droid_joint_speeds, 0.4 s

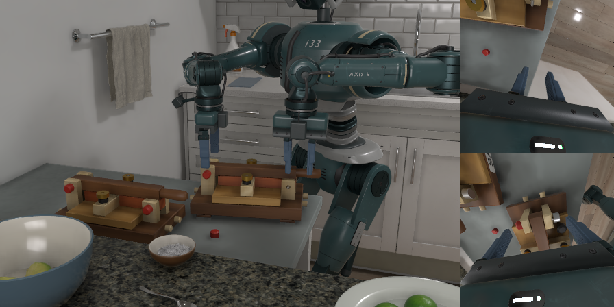R joints 83 -6 -78 64 -102 98 111, 482 91 135, 0 0 -100, -68 -74 0, 110. L joints 108 71 -104 107 96 -90 77, 421 360 168, 0 -1 -100, -67 74 0, 35. Torso joints 405. Base. Camera 1114 1145 543, -52 -79 -31, -83 55 -1

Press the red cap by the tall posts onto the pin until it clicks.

[-0.03, 0.02, -0.02, 0.03, -0.03, -0.04, -0.01, 0.00, 0.00, 0.00, 0.00, 0.00, 0.00, 0.00, 0.00, 0.68, 0.000, 0.000, 0.000, 0.000]
